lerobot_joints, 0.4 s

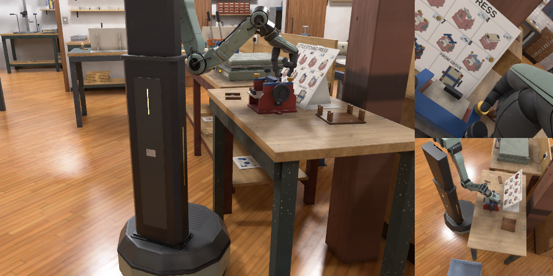R joints 96 13 119 23 -102 -31, 116 -498 1055, -1 0 -100, 57 -82 -1, 24, tips -1 24 147, 20 83 150, 8 52 89, -13 48 79. Torso joints 758. Base. Camera -1483 -829 1300, 87 37 -32, 39 -92 0
{"j1.pos": 96.5, "j2.pos": 13.3, "j3.pos": 118.9, "j4.pos": 23.4, "j5.pos": -101.6, "j6.pos": -30.5, "grip.pos": 21, "thumb_x.pos": -1.3, "thumb_y.pos": 24.2, "thumb_z.pos": 146.6, "index_x.pos": 19.8, "index_y.pos": 82.8, "index_z.pos": 150.3, "middle_x.pos": 7.8, "middle_y.pos": 52.3, "middle_z.pos": 89.5, "ring_x.pos": -13.3, "ring_y.pos": 48.5, "ring_z.pos": 79.4, "t1.pos": 758.0, "forward.pos": 0.0, "left.pos": 0.0, "turn_left.pos": 0.0}

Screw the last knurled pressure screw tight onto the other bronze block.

{"j1.pos": 99.1, "j2.pos": 11.7, "j3.pos": 120.9, "j4.pos": 25.2, "j5.pos": -102.8, "j6.pos": -31.6, "grip.pos": 15, "thumb_x.pos": 20.6, "thumb_y.pos": 30.0, "thumb_z.pos": 149.1, "index_x.pos": 18.9, "index_y.pos": 82.3, "index_z.pos": 149.8, "middle_x.pos": 7.7, "middle_y.pos": 52.4, "middle_z.pos": 89.7, "ring_x.pos": -13.3, "ring_y.pos": 48.5, "ring_z.pos": 78.8, "t1.pos": 758.1, "forward.pos": 0.7, "left.pos": 0.0, "turn_left.pos": 0.2}
